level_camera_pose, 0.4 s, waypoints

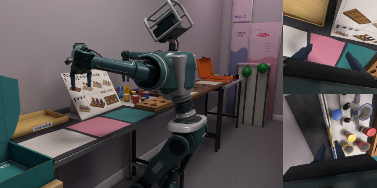R -125 270 1968, -1 100 0, 84 0 -54, 30. L -332 220 1348, 0 100 0, 52 0 86, 110. Base. Camera 1263, 0 19 98, 100 0 0
R469567742499600500584500446030 L417555587500600500552500586110 B500500500

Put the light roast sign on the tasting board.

R471577741500600500583500445026
